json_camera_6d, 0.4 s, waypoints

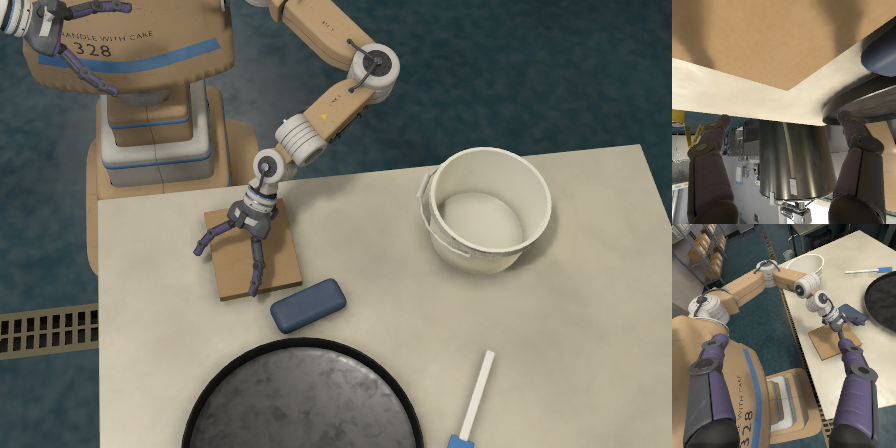R -366 -293 1350, 81 18 56, -10 98 -17, 126, tips 0 -74 146, 0 74 147. L -216 89 1585, -44 84 31, 79 53 -32, 126, tips 0 72 146, 0 -71 147. Camera 1529, 4 -47 -88
{"right": {"position": [-0.366, -0.293, 1.350], "rotation": [0.582, -0.083, -0.809, -0.103, 0.979, -0.175], "gripper": 0.126, "thumb": [0.000, -0.074, 0.146], "index": [0.000, 0.074, 0.147]}, "left": {"position": [-0.216, 0.089, 1.585], "rotation": [0.432, -0.108, 0.896, 0.789, 0.527, -0.317], "gripper": 0.126, "thumb": [0.000, 0.072, 0.146], "index": [0.000, -0.071, 0.147]}}

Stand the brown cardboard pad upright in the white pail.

{"right": {"position": [-0.366, -0.293, 1.350], "rotation": [0.581, -0.084, -0.809, -0.102, 0.979, -0.175], "gripper": 0.126, "thumb": [0.000, -0.074, 0.146], "index": [0.000, 0.074, 0.147]}, "left": {"position": [-0.220, 0.101, 1.595], "rotation": [0.411, -0.207, 0.888, 0.810, 0.530, -0.252], "gripper": 0.126, "thumb": [0.000, 0.072, 0.146], "index": [0.000, -0.071, 0.147]}}
